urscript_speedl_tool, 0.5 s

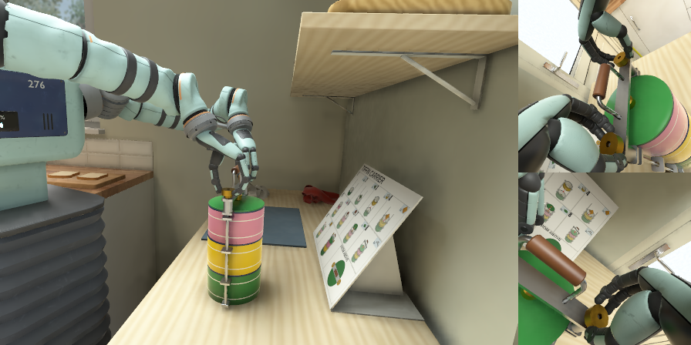R -55 140 545, 0 100 0, 94 0 -33, 25, tips 11 22 104, 21 61 105, 4 58 104. L -32 141 688, 0 100 0, -50 0 87, 26, tips 14 -21 104, 20 -59 105, 5 -61 106. Base. Camera 1259, 1 19 98, 100 -4 0

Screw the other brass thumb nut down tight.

speedl(in_tool([-0.002, -0.001, 0.000, 0.01, 0.00, -1.96]), a=5) # right
rq_move(175) # right
set_thumb([0.000, 0.000, 0.000]) # right
set_index([0.000, 0.000, 0.000]) # right
set_middle([0.001, 0.002, 0.002]) # right
speedl(in_tool([0.001, -0.001, 0.001, -0.01, -0.01, -1.96]), a=5) # left
rq_move(159) # left
set_thumb([0.001, 0.004, 0.000]) # left
set_index([0.000, -0.002, 0.001]) # left
set_middle([0.001, 0.003, 0.000]) # left
set_base([0.000, 0.000, 0.000])
